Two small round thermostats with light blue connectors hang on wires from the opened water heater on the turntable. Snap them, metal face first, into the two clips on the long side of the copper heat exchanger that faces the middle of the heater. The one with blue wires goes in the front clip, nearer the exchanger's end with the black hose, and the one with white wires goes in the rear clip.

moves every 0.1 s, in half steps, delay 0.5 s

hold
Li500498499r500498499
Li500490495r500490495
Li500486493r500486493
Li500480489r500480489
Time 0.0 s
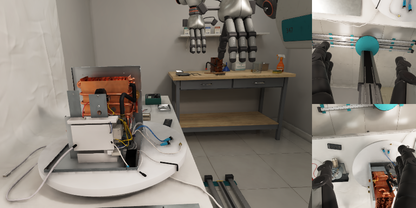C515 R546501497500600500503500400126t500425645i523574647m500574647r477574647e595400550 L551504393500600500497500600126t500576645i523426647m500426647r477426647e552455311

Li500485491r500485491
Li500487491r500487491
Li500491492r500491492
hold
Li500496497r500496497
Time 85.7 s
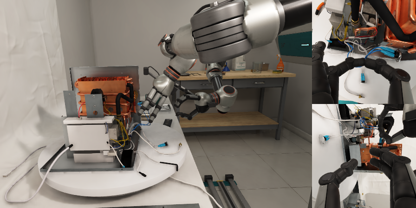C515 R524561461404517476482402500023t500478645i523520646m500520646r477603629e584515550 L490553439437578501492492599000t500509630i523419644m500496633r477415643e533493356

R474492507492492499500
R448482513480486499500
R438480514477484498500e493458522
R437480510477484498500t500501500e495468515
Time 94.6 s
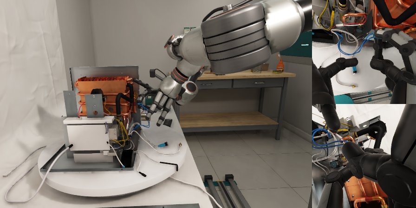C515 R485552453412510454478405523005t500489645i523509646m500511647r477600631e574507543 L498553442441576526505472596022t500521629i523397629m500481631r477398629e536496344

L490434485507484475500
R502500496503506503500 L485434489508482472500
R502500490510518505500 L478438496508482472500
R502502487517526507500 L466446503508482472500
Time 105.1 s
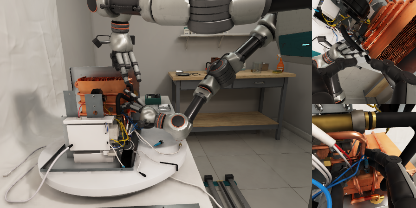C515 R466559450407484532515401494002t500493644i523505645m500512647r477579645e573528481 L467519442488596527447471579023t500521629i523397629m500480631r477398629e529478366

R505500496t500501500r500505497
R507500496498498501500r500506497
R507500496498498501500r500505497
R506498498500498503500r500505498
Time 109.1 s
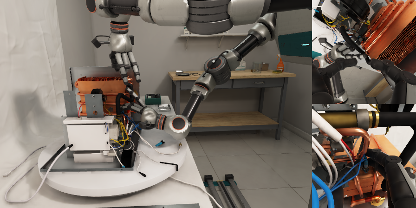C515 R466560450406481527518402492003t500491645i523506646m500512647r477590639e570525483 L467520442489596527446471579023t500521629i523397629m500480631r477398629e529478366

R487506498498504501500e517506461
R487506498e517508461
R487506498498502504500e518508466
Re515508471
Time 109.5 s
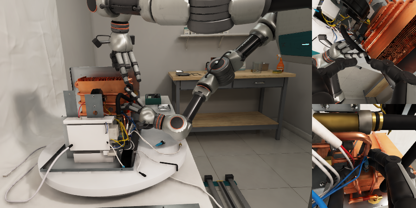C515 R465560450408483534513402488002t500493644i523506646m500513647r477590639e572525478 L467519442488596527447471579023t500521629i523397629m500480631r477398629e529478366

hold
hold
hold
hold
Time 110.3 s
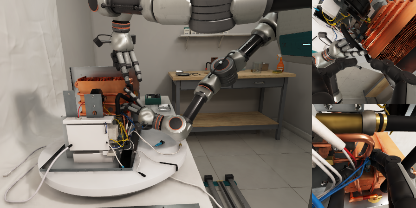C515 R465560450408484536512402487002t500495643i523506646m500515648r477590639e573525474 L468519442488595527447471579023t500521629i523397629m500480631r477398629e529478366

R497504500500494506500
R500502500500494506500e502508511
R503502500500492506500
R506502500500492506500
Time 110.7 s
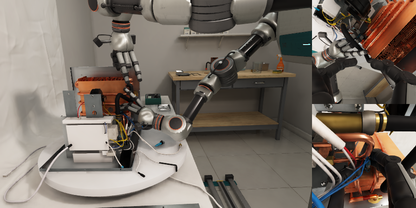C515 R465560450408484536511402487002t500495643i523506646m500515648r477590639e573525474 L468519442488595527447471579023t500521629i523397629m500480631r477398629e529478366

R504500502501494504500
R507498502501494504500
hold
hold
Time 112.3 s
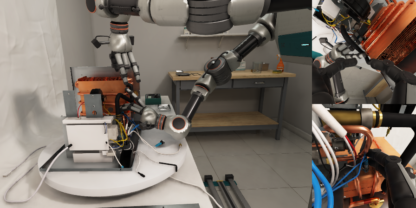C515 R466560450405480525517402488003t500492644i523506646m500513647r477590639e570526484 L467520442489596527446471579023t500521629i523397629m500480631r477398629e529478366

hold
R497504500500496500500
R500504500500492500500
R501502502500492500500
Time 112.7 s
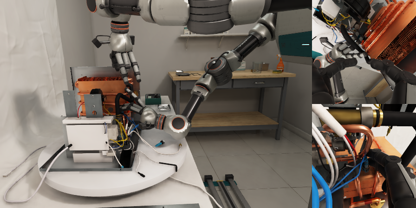C515 R465560450405481525517402489003t500492644i523506646m500513647r477590639e571526484 L467519442489595527447471579023t500521629i523397629m500480631r477398629e529478366

R501502502501492502500
R503500500
hold
R500500500500500500500
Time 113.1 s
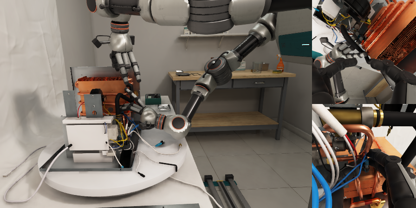C515 R465560450405481524516402489002t500493644i523506646m500513647r477590639e570525485 L467519442489595527446471579023t500521629i523397629m500480631r477398629e529478366

hold
hold
hold
R500500503
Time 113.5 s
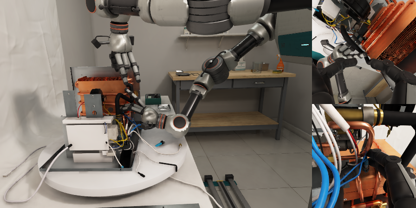C515 R466561450404481519517402489003t500492644i523506646m500513647r477590639e569525490 L467520442489596527446471579023t500521629i523397629m500480631r477398629e529478366

hold
R497500503
Rm500495499
R498500504t500501500m500498500
R497500505t500499500i500501500m500501500
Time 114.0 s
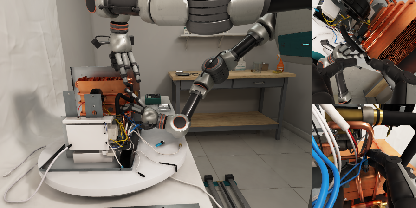C515 R466561450404481519517402489003t500492644i523506646m500513647r477590639e569525490 L467520442489596527446471579023t500521629i523397629m500480631r477398629e529478366

R495500504t500498500i500502500
R494500502m500501499
hold
hold
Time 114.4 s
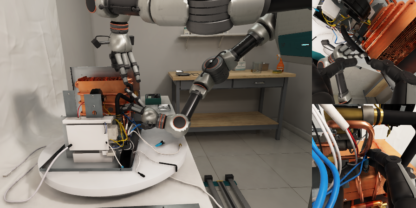C515 R466561450404481519517402489003t500492644i523506646m500513647r477590639e569525490 L467520442489595527446471579023t500521629i523397629m500480631r477398629e529478366

hold
hold
R500500500500502500500t500499500i500499500m500496499r500512490
R499500498500504500500i500496500m500494499
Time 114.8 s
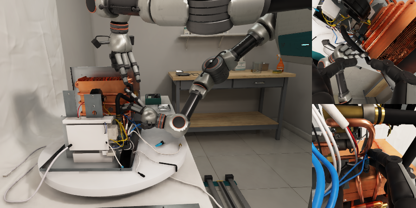C515 R465561451404481519517402489006t500491644i523507646m500514648r477590639e569525489 L467520442489596527446471579023t500521629i523397629m500480631r477398629e529478366

R499502498502506499500
R499502498502506499500t500502499i500500499m500498499r500503498
R499500498502506499500t500503499i500501499r500498502
R497502497502508499500t500504499i500500499m500498499
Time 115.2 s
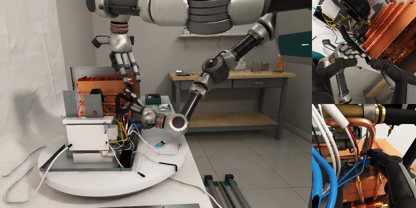C515 R465561451404481519517402489007t500490644i523508646m500515647r477590639e569525489 L467520442489596527446471579023t500521629i523397629m500480631r477398629e529478366

R497502497500510497500r500494505
R497500497500508497500i500499500m500496499r500494505
hold
R499498498498502501500r500495504
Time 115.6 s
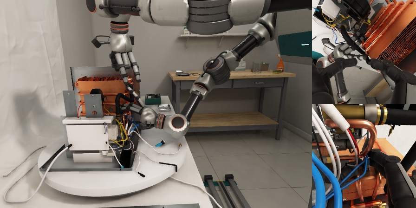C515 R465561451404482522516402488005t500489644i523505646m500513647r477602629e570525487 L467520442489596527446471579023t500521629i523397629m500480631r477398629e529478366

hold
hold
hold
R499498496498496501500
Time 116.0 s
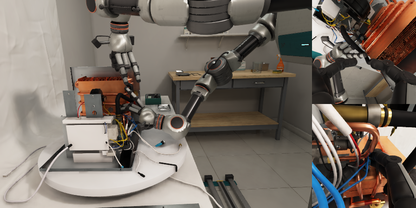C515 R464561451405483528513402486005t500491644i523506645m500514647r477597634e571526483 L467520442489596527446471579023t500521629i523397629m500480631r477398629e529478366

R502496496498492501500
R503496495498490501500
R506496495497492503500
R507496496
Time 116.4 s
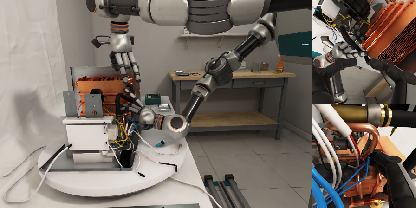C515 R464561451406483528513402486005t500491644i523505645m500514647r477592638e571526483 L467520442489596527446471579023t500521629i523397629m500480631r477398629e529478366

R507496496498500501500
R510496496497502500500
R513494497
R514494498496500501500
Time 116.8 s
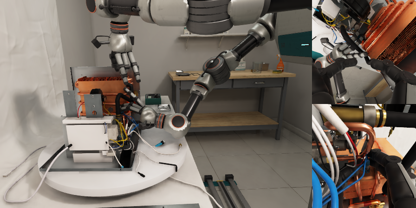C515 R465560450404483523514402487004t500491644i523505645m500513647r477592638e570525487 L467520442489596527446471579023t500521629i523397629m500480631r477398629e529478366

R514494498
R519494497497502500500
R521494497497502500500
R526494499496502498500
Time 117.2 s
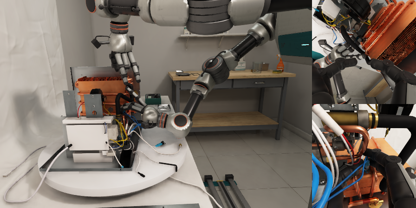C515 R467559449404483523515402489004t500491644i523505645m500513647r477592638e569525489 L467520442489595527446471579023t500521629i523397629m500480631r477398629e529478366

R528494499496500498500
R530494501496500498500
R533492501496502498500e498496523
R536490505495504497500
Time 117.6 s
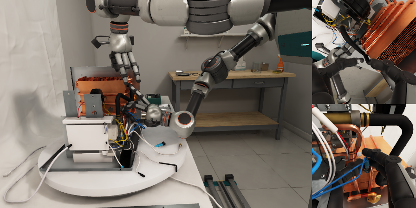C515 R471558449404484524515401492004t500491644i523505645m500513647r477592638e569524492 L467520442489596527446471579023t500521629i523397629m500480631r477398629e529478366

R538488510493504495500t500501499m500497499r500501499
R534486518492504497500t500501500m500499500r500500499
R534484526492506497500t500499500i500501500m500501500r500500501
R532482533493506495500
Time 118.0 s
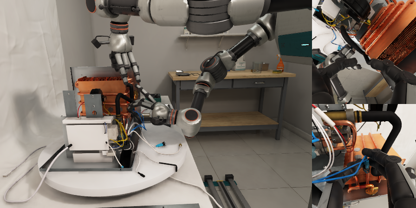C515 R477557449404486525513401495004t500491644i523505645m500513647r477592638e569525498 L467520442489595527446471579023t500521629i523397629m500480631r477398629e529478366

R529482533493506495500e503490543
R526484533496506495500
R523484533497504497500t500501500
R521486530497504497500m500499500
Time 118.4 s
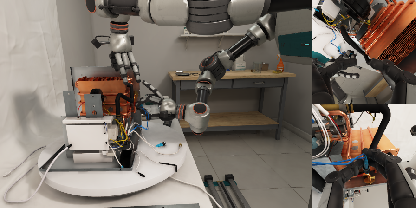C515 R485554452404491528509400500005t500491644i523505645m500513647r477592638e570524505 L467520442489595527446471579023t500521629i523397629m500480631r477398629e529478366

R516488528m500497500
R509494516499502498500
R501498504
hold
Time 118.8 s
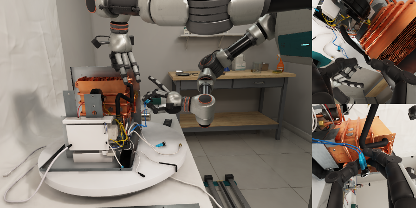C515 R492550459405497532505400504006t500490644i523506645m500514647r477591638e571523514 L467520442489595527446471579023t500521629i523397629m500480631r477398629e529478366

hold
Rt500499500r500501499
Ri500502501r500505496
Rt500498500i500503501m500499500r500508494
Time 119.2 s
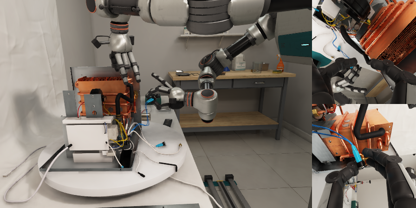C515 R495548464406499533503400506003t500491644i523506645m500512647r477591638e572523521 L467520442489596527446471579023t500521629i523397629m500480631r477398629e529478366

Ri500503501r500509493
hold
Ri500502500r500504497
Rt500498500i500502500m500501499
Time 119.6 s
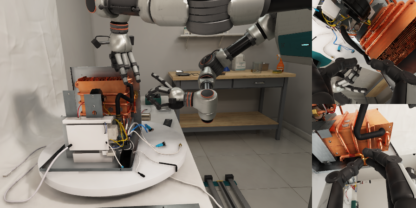C515 R495548464406499534503400505003t500490644i523506645m500511647r477592638e572523520 L467520442489596527446471579023t500521629i523397629m500480631r477398629e529478366

R508494506492504491500
R516486512484508479500i500502501
R519484515481510475500i500502500m500501500e504494520
R519484515481512475500t500498500i500502500m500502500r500500499e503494516
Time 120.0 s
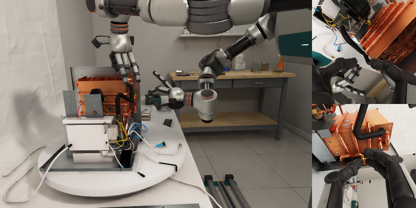C515 R495548464406499534503400505004t500489644i523509646m500510647r477600631e572523520 L467520442489596527446471579023t500521629i523397629m500480631r477398629e529478366

R519484515481512475500e505498515
R517486514478512474500t500498500i500502500r500501499
R516486515478512474500
R516486515479510473500t500498500i500502500m500502500
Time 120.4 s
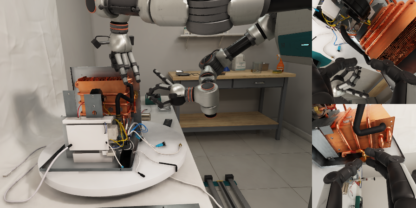C515 R497547466408511537493401513006t500487645i523511647m500511646r477602630e573523523 L467520442489595527446471579023t500521629i523397629m500480631r477398629e529478366

R516486515479510473500
R515486514479512473500t500498500i500502500e501498504
R513488515479512473500e498496504
R510490515479512473500t500498500m500502500
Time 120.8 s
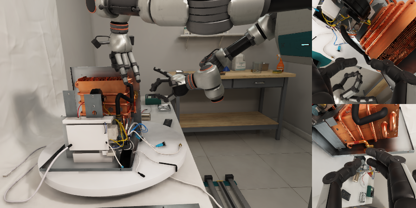C515 R501544469416535541476408531009t500486645i523513646m500513646r477603629e574522526 L467520442489595527446471579023t500521629i523397629m500480631r477398629e529478366

R510490515479512473500i500501500
R510490515479510473500
R509492513481510475500
R509492513481512475500e496492501
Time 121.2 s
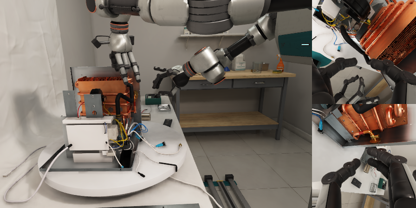C515 R505541473428558539461421547013t500484645i523515646m500514646r477603629e575522528 L467520442489595527446471579023t500521629i523397629m500480631r477398629e529478366

R506492513479512473500e488474516
R506492513479510473500i500501500e484464524
R507492515479510473500e488468523
R507492515478512474500e493474519
